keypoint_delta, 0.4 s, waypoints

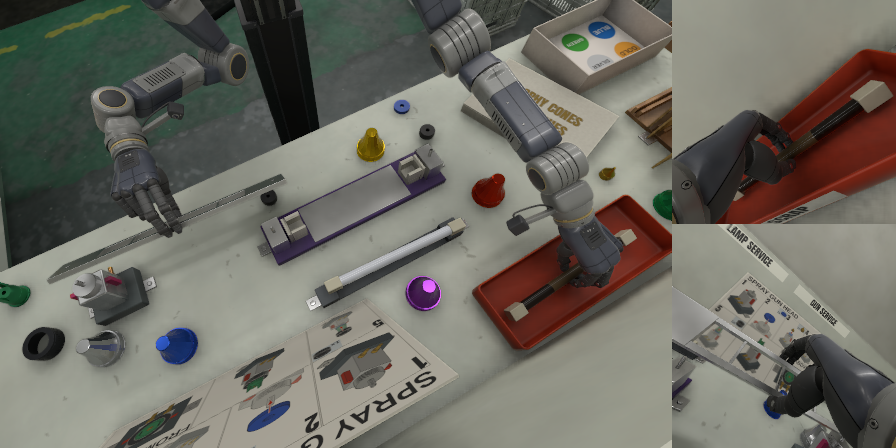R -317 531 243, 32 71 -63, 32 -71 -63, 56, tips 15 11 124, 24 82 126, 6 81 125, -10 43 56, -22 42 51. L 428 668 174, 23 96 -14, -49 24 84, 14, tips 15 -30 124, 25 -59 126, 7 -60 125, -10 -43 56, -22 -42 51. Base. Camera 697, -5 92 40, 100 5 0

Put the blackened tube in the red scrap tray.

R500499501504490490495510508t501517498i500495499m500493499r500500500l500500500 L500505501498503505504499494t500504500i500496500m500495500r500500500l500500500 B500500500
